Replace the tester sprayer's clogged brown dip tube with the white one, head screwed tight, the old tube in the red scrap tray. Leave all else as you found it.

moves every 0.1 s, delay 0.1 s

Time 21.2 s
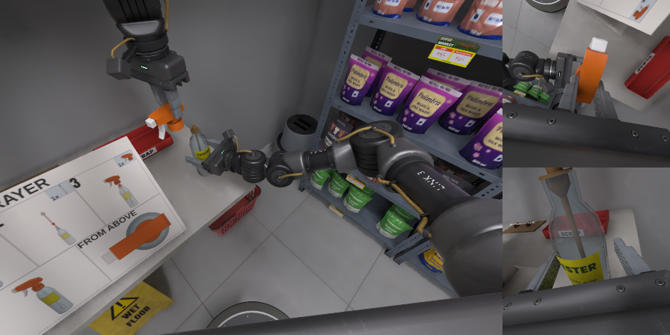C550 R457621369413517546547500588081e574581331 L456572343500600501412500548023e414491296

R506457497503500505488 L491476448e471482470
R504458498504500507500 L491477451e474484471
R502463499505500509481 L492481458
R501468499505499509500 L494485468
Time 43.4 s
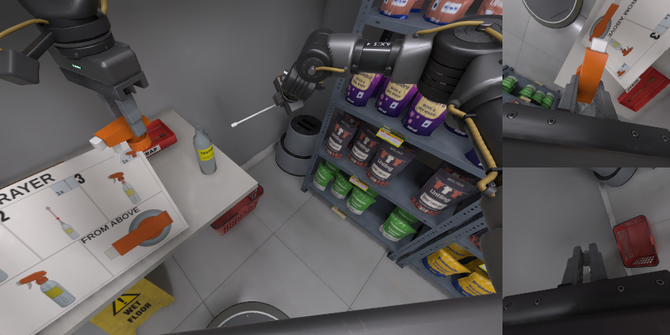C550 R527605408492571570546565439011e586537333 L452560318500600500412500548023e401483281

R478476483508479494500
R471468479511473492500
R464461475514469491500
R461457474517467491500e515480491
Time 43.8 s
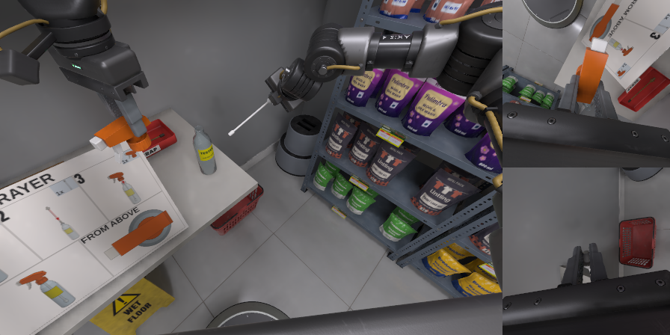C550 R516593400474562574569566469011e592531330 L452560318500600500412500548023e401483281

R460454474519468491500
R461452474520470492500
R461451475521472493500
R460450475523472493500e507488494
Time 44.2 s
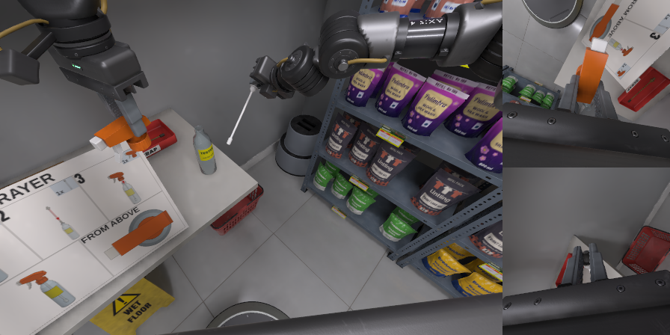C550 R500574390449546572579558519011e596524327 L452560318500600500412500548023e401483281

R459452476525474494500e503491496
R457453476527475495500e498495499
R455458476528477496500e494500502
R454461476530479497500
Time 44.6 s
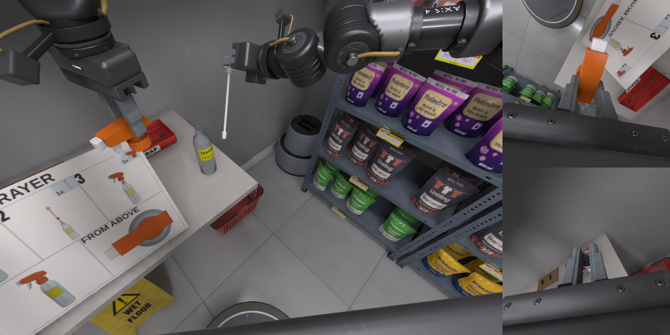C550 R483555380428526564569536563011e595521326 L452560318500600500412500548023e401483281

R454469477530481499500
R455477478528484500500
R463487483523488501500
R473494487517491501500e482513508
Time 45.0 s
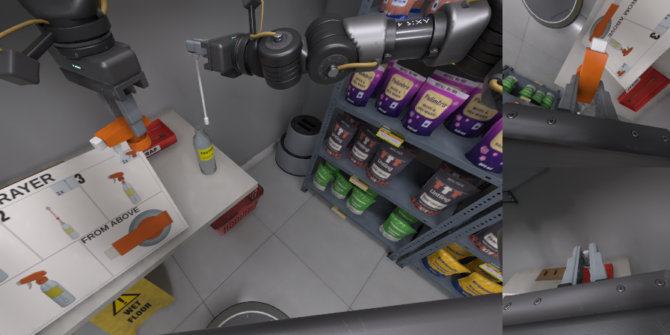C550 R466545371415505552552507585011e588526330 L452560318500600500412500548023e401483281

R485498493509495501500e491507504
hold
hold
hold
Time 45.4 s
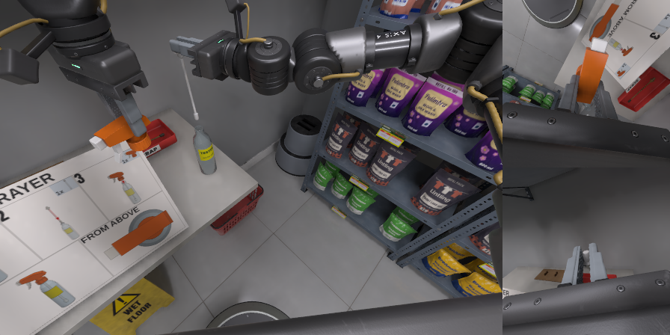C550 R462544369413500548548500587011e585528331 L452560318500600500412500548023e401483281

hold
R499506500
R499511500
R499517500501501500500
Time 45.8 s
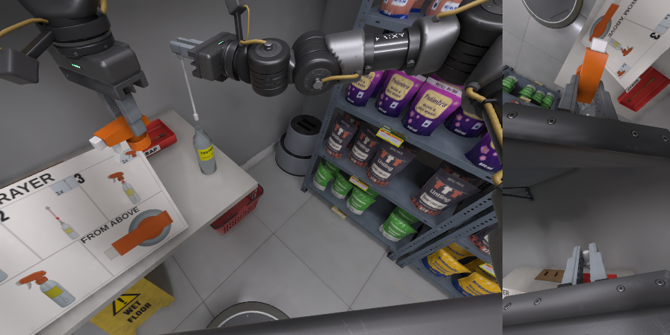C550 R462547369413500549549500587011e585530332 L452560318500600500412500548023e401483281

R499519500
R499522499
R500523500
R501530500e498522504
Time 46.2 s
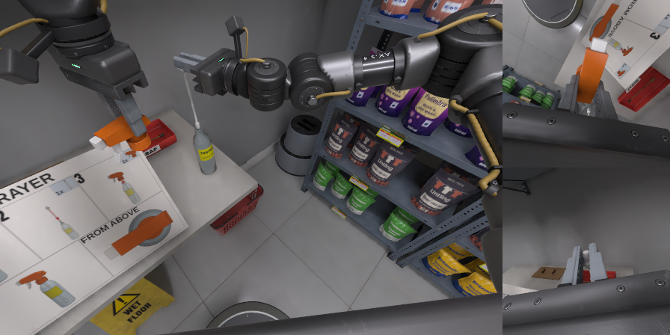C550 R462554369413500549549500587011e584535333 L452560318500600500412500548023e401483281

R501538500e496528504
R500546500e496535505
R500550500e494539503
R500549500
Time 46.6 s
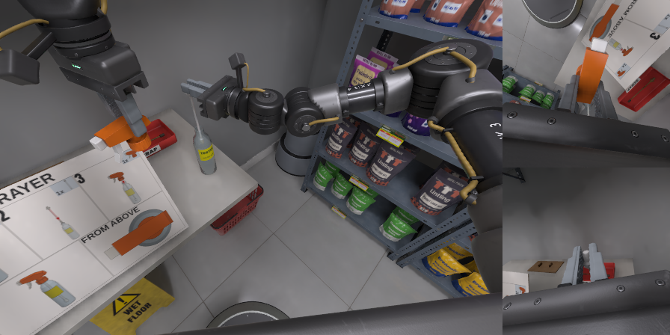C550 R462573369413500549549500587011e582550335 L452560318500600500412500548023e401483281

R500551499
R501544499
R501536499
R501525500
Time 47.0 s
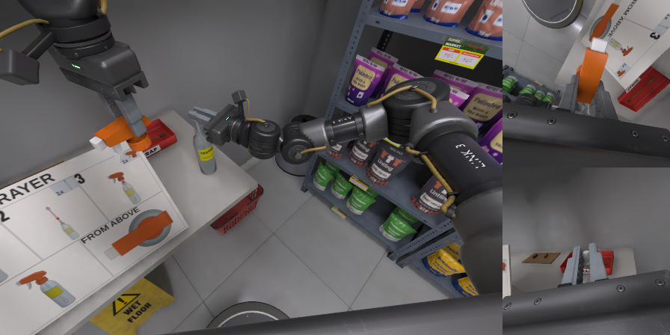C550 R462591369413500549549500587011e581565334 L452560318500600500412500548023e401483281

R500518500
R500512499e495506500
R500509499500500500529e497503500
R500504500
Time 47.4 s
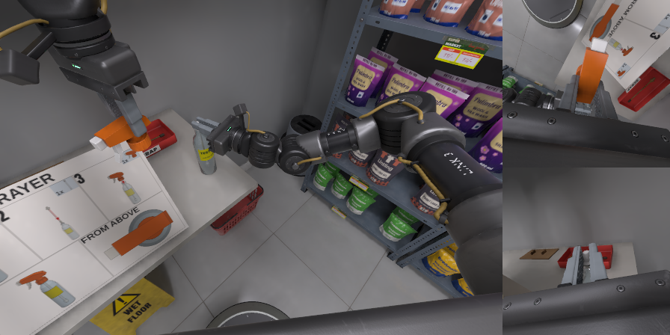C550 R462596369413500549549500587011e579569334 L452560318500600500412500548023e401483281

hold
R500500500
hold
hold
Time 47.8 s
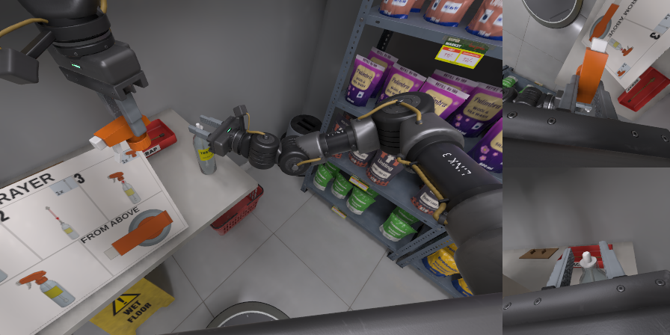C550 R462597369413500549549500587040e579569334 L452560318500600500412500548023e401483281

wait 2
R500500500500500500524 L502503507500501500500
R500500500500500500540 L504506516500502500500
R500502500500500500540 L507512528500503500500
R500506501499500500531 L509515537500504500500
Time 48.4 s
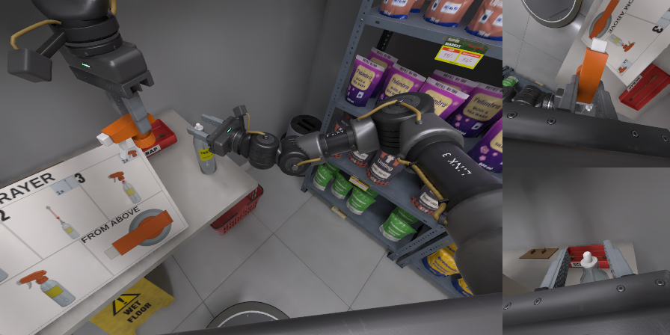C550 R462597369413500549549500587067e579569334 L453562324500600500413500550023e404484285

R500513501499500499500 L511519544500505500500
R499520501 L512520548501506500500e531513527
R497529501499500497500 L512520549501506500500e533514526
R495537502497500495500 L512520549501506500500e536516526
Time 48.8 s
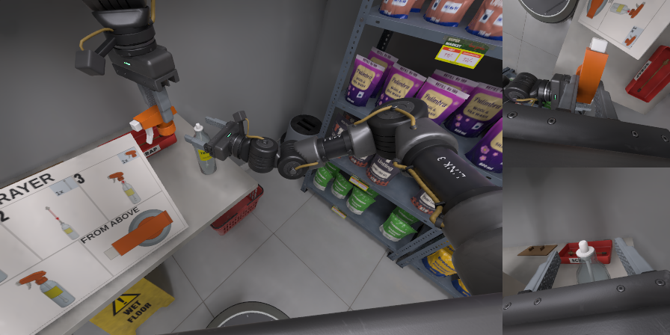C550 R461605369413502549549500587084e577574333 L458570343500600499417501556023e416490296

R494543503496500493500 L512520549501506500500e537520525
R493544504495500492500 L512521548501505500500e539522523
R493541504496500493500 L511521542501505500500
R495534503497501494497 L509521534501504500500
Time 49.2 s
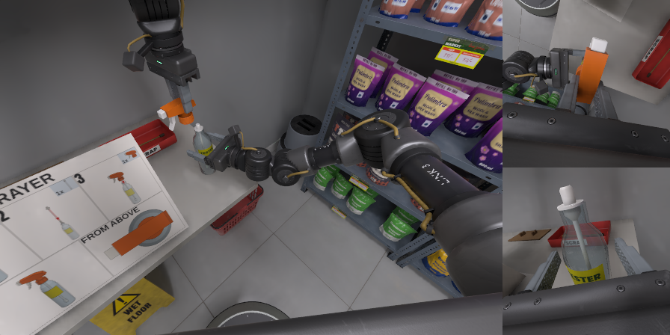C550 R459622371414513549549500587084e572579332 L462579362500600499422500562023e432499306

R497526501498500496500 L506520522
R498515500499500498500 L503518512501501500500
R500509500 L501515505
R500504499 L500510502
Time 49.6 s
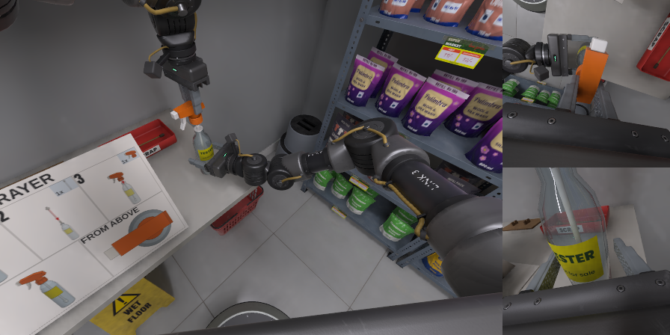C550 R458630371414517548549500587081e570583331 L464586368500600500423500564023e437505310

L500505500
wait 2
R500499500500500500465
hold
R500500500
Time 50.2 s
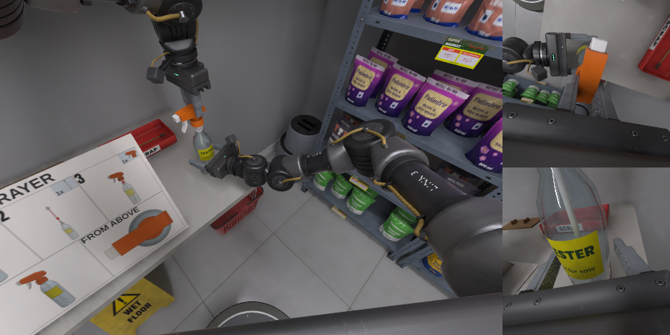C550 R458630371414517548549500587081e570583331 L464588368500600500423500564023e436506311

hold
hold
hold
hold
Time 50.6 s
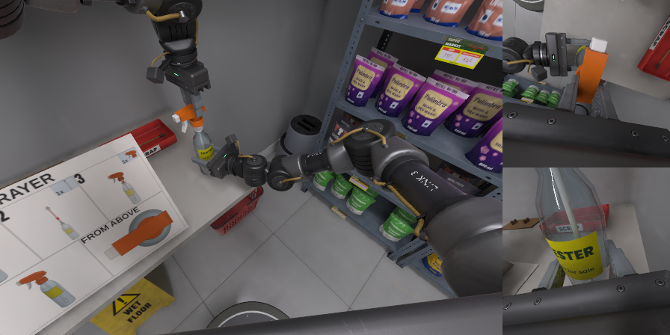C550 R458630371414517548549500587057e570583331 L464588368500600500423500564023e436506311

hold
L500501500
L500504500
L500506500
L499506501
L499506501
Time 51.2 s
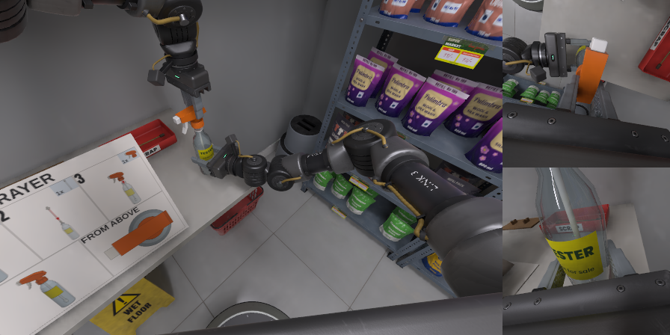C550 R458630371414517548549500587057e569583331 L464590369500600500423500564023e436507312

L499506500
L500506500
L500506500
L500506500
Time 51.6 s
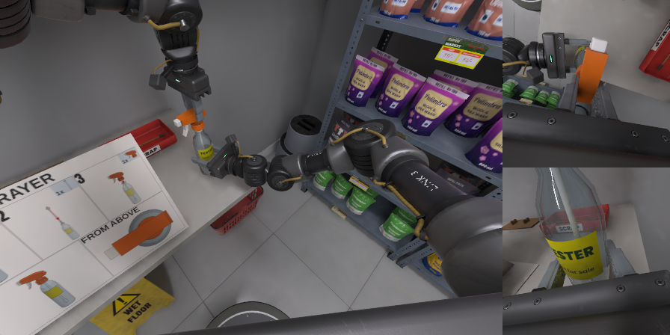C550 R458630371414517548549500587057e570583331 L464592369500600500423500564023e435509312

L500505500
L500505500
L500506500
L500506499
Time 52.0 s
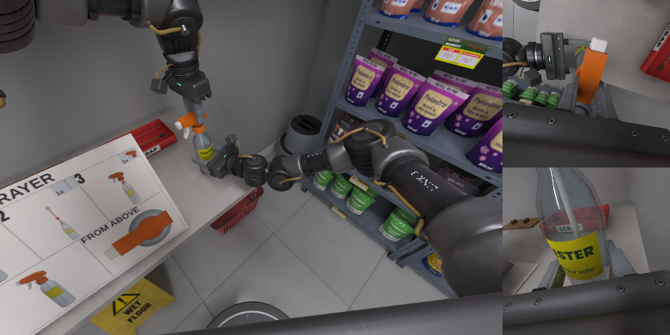C550 R458630371414517548549500587057e569583331 L464594369500600500423500564023e435510313

hold
hold
hold
L500502500500524500500e499501500
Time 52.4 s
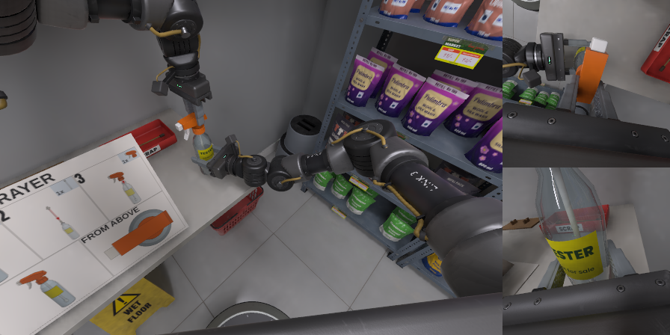C550 R458630371414517549549500587057e569583331 L464595369500600500423500564023e435510313

L500501500500547500500e499501500
L501501499500559500500e499501500
L501501499500559500500e499500500
L500501499500560499500
